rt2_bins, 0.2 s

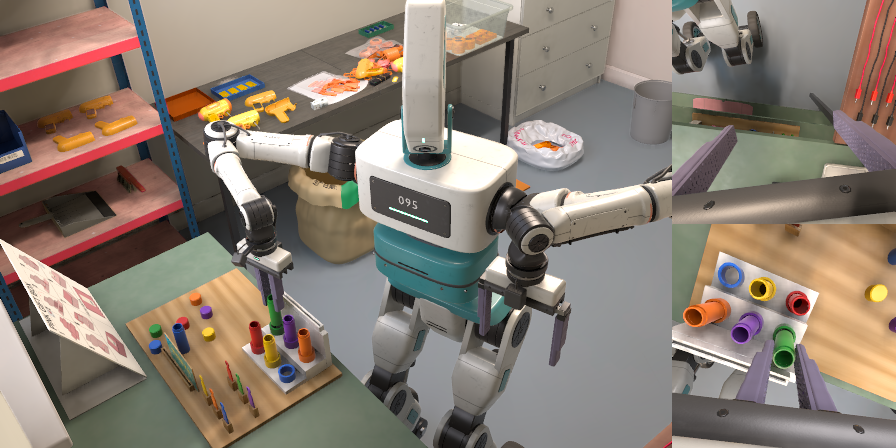R 353 -254 137, 0 0 -100, -1 -100 0, 27. L 289 333 285, 0 0 -100, 0 100 0, 128. Base. Camera 1161 690 1259, -60 -53 -60, -61 79 -9

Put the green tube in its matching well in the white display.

0 128 128 120 128 128 128 213 128 128 128 128 128 128 0 128 128 128
